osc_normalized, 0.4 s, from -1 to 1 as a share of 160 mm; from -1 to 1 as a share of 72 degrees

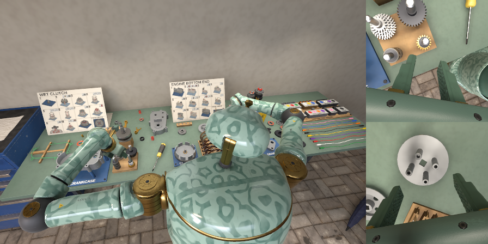R 556 -275 99, 1 -1 -100, -80 -60 0, 76. L 383 399 172, 28 -19 -94, -57 -82 -1, 33. Base. Camera -191 174 865, 74 -12 -67, -17 -99 -1

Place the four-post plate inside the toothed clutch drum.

[0.072, -0.032, -0.244, 0.000, 0.002, 0.010, -0.38, 0.000, 0.000, 0.000, 0.000, 0.000, 0.000, 0.39, 0.000, 0.000, 0.000]
